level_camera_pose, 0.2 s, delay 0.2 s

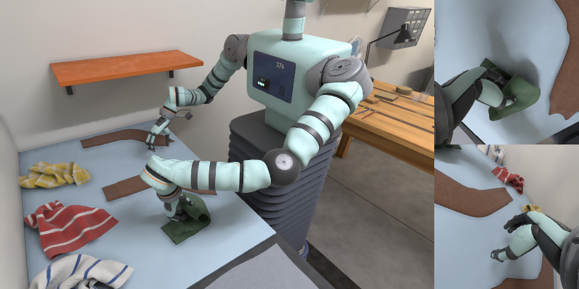R -204 556 857, -1 100 0, -71 -1 -70, 53, tips 12 6 104, 18 72 105, 4 72 105. L -65 576 556, 62 58 53, 44 -82 38, 10, tips 13 -29 104, 18 -52 104, 3 -52 105. Base. Camera 1414, 2 53 85, 100 -3 0
R449639464499600500429499430053t500500500i500500500m500500500 L484644389562558553544418538010t500500500i500500500m500500500 B500500500

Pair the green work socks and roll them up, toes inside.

L482643388562558553544418538029t499511501i500490501m500491501
